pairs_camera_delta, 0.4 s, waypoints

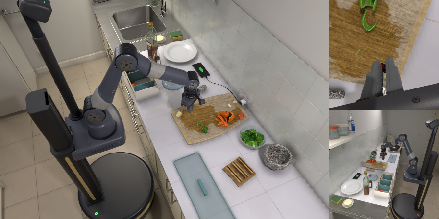R 141 1 1408, 5 64 77, -58 64 -50, 8. Base. Camera 1226, -4 -64 -77

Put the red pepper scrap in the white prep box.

position x=-97 y=-86 z=+68 rotation rx=-0.3 ry=-8.4 rz=-9.3 grip=-1 | base forward=+0 left=+0 turn_left=+0.0
